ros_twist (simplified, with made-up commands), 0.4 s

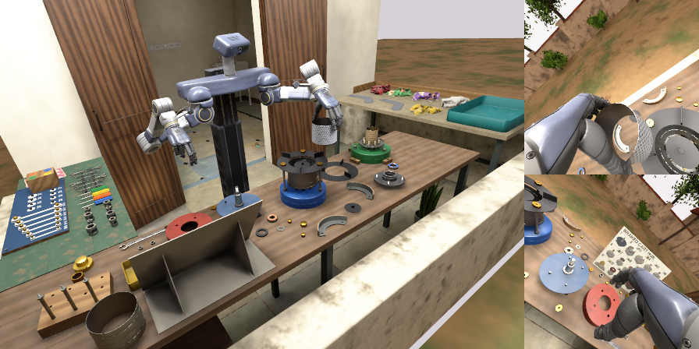R 367 -410 293, 0 0 -100, 100 8 0, 84, tips 15 -3 124, 24 96 126, 6 97 125, -10 40 66, -21 40 59. L 623 126 363, -1 0 -100, -100 -2 1, 96, tips 16 18 120, 21 -105 124, 4 -99 126, -12 -97 122, -27 -96 107. Base. Camera 1503 -721 782, -76 44 -47, 54 84 -9

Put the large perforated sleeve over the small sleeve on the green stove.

right_twist: {linear: {x: 0.000, y: 0.003, z: 0.001}, angular: {x: 0.00, y: 0.00, z: 0.00}}
right_gripper: {position: 0.085}
right_thumb: {thumb_x: 0.000, thumb_y: 0.000, thumb_z: 0.000}
right_index: {index_x: 0.000, index_y: 0.000, index_z: 0.000}
right_middle: {middle_x: 0.000, middle_y: 0.000, middle_z: 0.000}
right_ring: {ring_x: 0.000, ring_y: 0.000, ring_z: 0.000}
right_little: {little_x: 0.000, little_y: 0.000, little_z: 0.000}
left_twist: {linear: {x: 0.000, y: 0.003, z: 0.000}, angular: {x: 0.00, y: 0.00, z: 0.00}}
left_gripper: {position: 0.090}
left_thumb: {thumb_x: 0.000, thumb_y: 0.000, thumb_z: 0.000}
left_index: {index_x: 0.000, index_y: 0.000, index_z: 0.000}
left_middle: {middle_x: 0.000, middle_y: 0.000, middle_z: 0.000}
left_ring: {ring_x: 0.000, ring_y: 0.000, ring_z: 0.000}
left_little: {little_x: 0.000, little_y: 0.000, little_z: 0.000}
cmd_vel: {linear: {x: -0.021, y: 0.168}, angular: {z: 0.013}}
